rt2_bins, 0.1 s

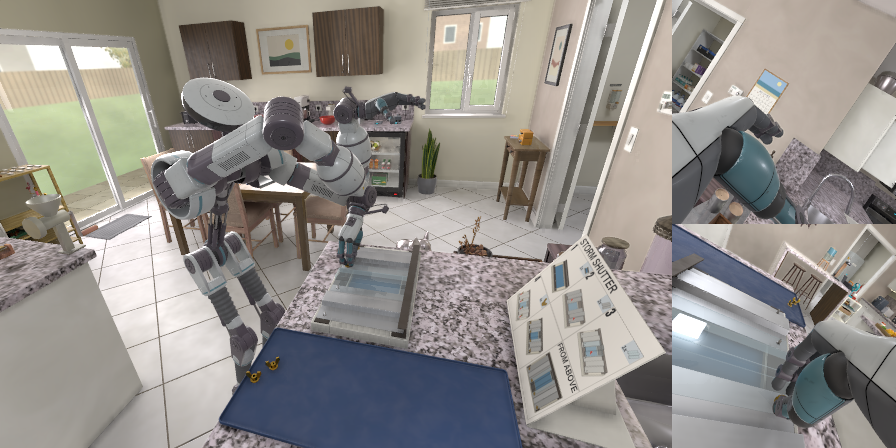R 578 84 68, 2 -15 -99, 2 -99 15, 8, tips 20 43 154, 33 70 155, 8 72 155. L 654 373 564, 90 -35 -24, -42 -85 -33, 119, tips 21 14 152, 30 -130 154, 6 -130 154. Base. Camera 1141 -798 731, -52 74 -44, 83 55 -5

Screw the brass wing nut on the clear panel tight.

0 128 127 128 128 130 120 255 128 128 128 128 128 128 128 128 128 128 128 128 128 128 128 0 128 128 128 128 128 128 128 128 128 128 128 128
